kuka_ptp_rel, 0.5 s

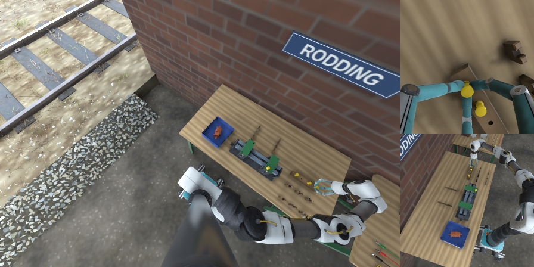R joints 65 60 -71 31 -92 81 29, 531 -662 56, -3 5 -100, -50 86 6, 9, tips 0 -12 199, 9 5 200, -9 5 200. Torso joints 471. Base. Camera 23 21 1120, 28 23 -93, 61 -79 -1

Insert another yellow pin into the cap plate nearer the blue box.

PTP_REL {A1 2.61, A2 5.91, A3 -0.03, A4 14.16, A5 -0.90, A6 4.20, A7 8.79}
GRIP(0.0)
